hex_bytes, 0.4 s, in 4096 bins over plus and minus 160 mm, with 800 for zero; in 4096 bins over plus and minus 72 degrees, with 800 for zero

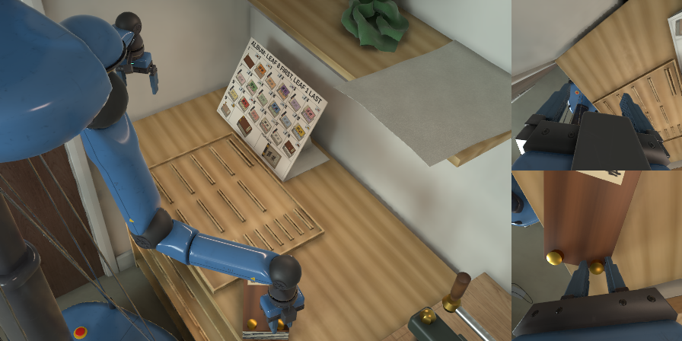R 72 1267 708, 0 100 0, 91 0 41, 31. L -360 1110 1450, 0 100 0, 98 0 -20, 94. Base. Camera 2136, 1 72 70, 100 -1 0

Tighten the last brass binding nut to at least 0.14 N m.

803803805802801249AB8800800800800800800000800800800
